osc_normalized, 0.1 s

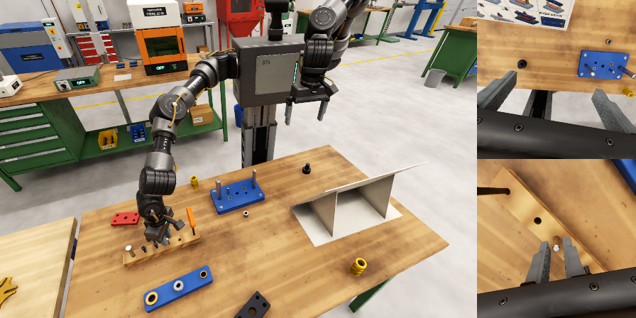R 599 -554 909, 0 0 -100, 94 -35 0, 19. L 456 -25 1241, 0 0 -100, 0 -100 0, 110. Base. Camera 1058 -383 1624, -75 16 -64, 21 98 -1

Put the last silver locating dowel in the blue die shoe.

[0.000, 0.000, 0.000, 0.000, 0.000, 0.000, 0.99, 0.000, 0.000, 0.000, 0.000, 0.000, 0.000, -1.00, 0.000, 0.000, 0.000]
